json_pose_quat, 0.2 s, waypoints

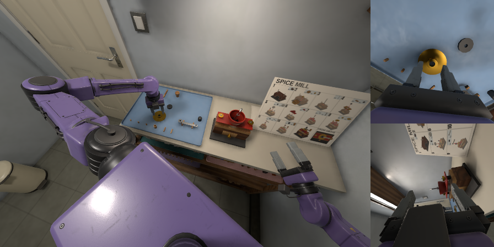R 490 -147 179, 67 74 0, 0 0 -100, 94. L 353 470 55, -1 0 -100, 80 -60 -1, 46. Base. Head 40 58. Camera 103 44 661, 41 34 -85, 64 -77 0
{"right": {"position": [0.490, -0.147, 0.179], "rotation": [0.660, -0.660, 0.254, -0.252], "gripper": 0.094}, "left": {"position": [0.353, 0.470, 0.055], "rotation": [0.003, -0.894, -0.448, 0.003], "gripper": 0.046}, "base": [0.000, 0.000, 0.000], "head": [0.696, 1.011]}

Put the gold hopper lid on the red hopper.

{"left": {"position": [0.353, 0.470, 0.025], "rotation": [0.003, -0.895, -0.447, 0.003]}, "base": [0.000, 0.000, 0.001]}
